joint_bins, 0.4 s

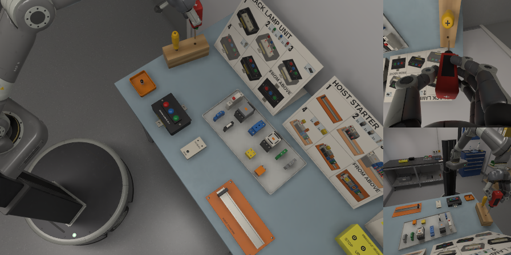R joints 10 45 -11 66 -13 56 -88, 800 -256 266, 31 -22 -93, 57 82 0, 36, tips 0 -29 176, 30 16 175, 0 30 178, -30 26 177. Torso joints 814. Camera 124 -696 1287, 28 18 -94, 56 -83 0

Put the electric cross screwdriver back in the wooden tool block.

128 130 129 130 129 123 130 35 128 128 128 128 128 128 128 128 128 128 128 128 128
